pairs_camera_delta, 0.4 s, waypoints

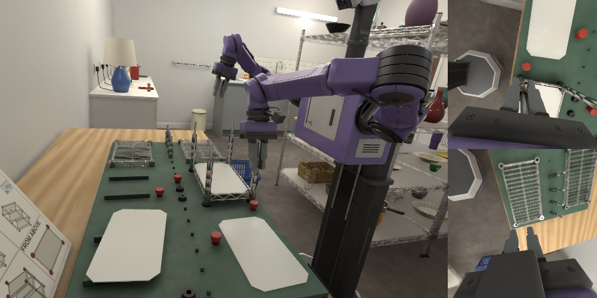R -24 -235 1148, -29 92 25, -91 -19 -36, 20. L 94 45 761, -2 100 7, -95 1 -30, 16. Base. Camera 407, 10 -94 -32

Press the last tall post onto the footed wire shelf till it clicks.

R: position x=+0 y=+0 z=+0 | L: position x=-2 y=+17 z=+6 grip=-16 | base forward=+0 left=+0 turn_left=+0.0
